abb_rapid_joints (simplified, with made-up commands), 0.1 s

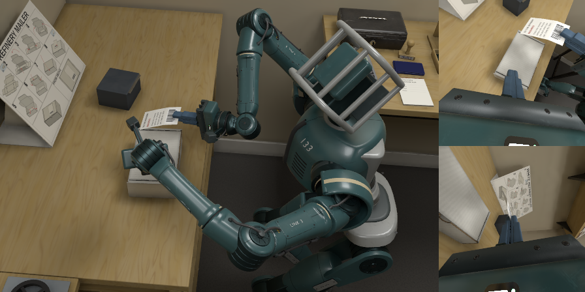R joints 135 5 -113 117 -124 101 33, 478 -34 1051, 94 -29 -16, 16 -3 99, 0. L joints 113 42 -92 79 -51 71 -36, 551 127 1048, 20 -65 -73, -96 -29 0, 0. Torso joints 239. Base. Camera 340 1041 2050, 1 -70 -72, -100 -5 3
T_ROB_R: MoveAbsJ [134.8,5.0,-112.7,117.3,-124.4,101.3,33.2], v10, fine, tool0;
T_ROB_R: g_MoveTo 0.2;
T_ROB_L: MoveAbsJ [113.4,42.3,-92.2,78.5,-50.9,71.1,-35.8], v10, fine, tool0;
T_ROB_L: g_MoveTo 0.0;
Set_torso [239.0];
Set_base [0.0,0.0,0.0];

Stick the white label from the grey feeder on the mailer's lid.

T_ROB_R: MoveAbsJ [134.1,-2.3,-115.1,116.8,-123.3,100.2,39.8], v300, fine, tool0;
T_ROB_R: g_MoveTo 0.0;
T_ROB_L: MoveAbsJ [110.3,36.3,-91.2,69.0,-49.2,71.2,-40.8], v400, fine, tool0;
T_ROB_L: g_MoveTo 0.6;
Set_torso [237.9];
Set_base [0.0,0.1,0.0];
